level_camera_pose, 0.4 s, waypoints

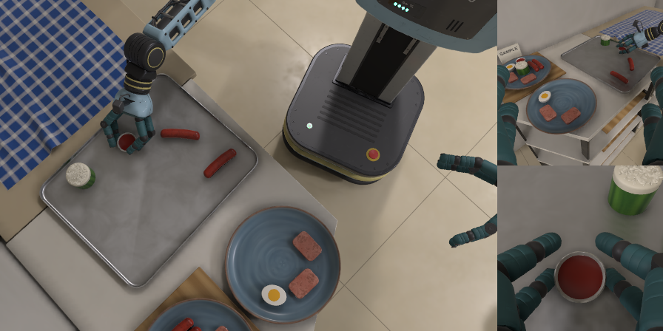R -285 1065 298, -30 58 -76, -93 0 36, 27, tips 19 -23 129, 19 20 129, -19 27 131, -19 -27 131. L 336 766 119, -97 25 -5, -4 5 100, 112, tips 19 66 131, 19 -66 131, -19 -66 131, -19 66 131. Base. Camera 1104, 0 97 22, 100 0 0
R429766325470558424407500536027t500500500i500500500m500500500r500500500 L584692280403525495496505600112t500500500i500500500m500500500r500500500 B500500500

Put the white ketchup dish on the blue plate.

R430759324471558424407500536036t500496501i500506502m500499500r500501500
